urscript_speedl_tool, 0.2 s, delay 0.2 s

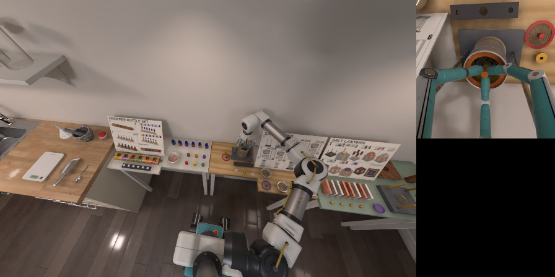R 266 883 536, 12 99 7, -77 5 63, 8, tips 0 -11 198, 7 4 198, -9 5 198. Base. Camera 1879, 0 82 57, 100 0 0

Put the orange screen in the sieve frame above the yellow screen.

speedl(in_tool([-0.001, -0.001, -0.012, 0.00, 0.00, 0.00]), a=5)
rq_move(244)
set_thumb([0.000, -0.043, 0.016])
set_index([0.051, 0.036, 0.024])
set_middle([-0.056, 0.033, 0.023])
set_base([0.000, 0.000, 0.00])
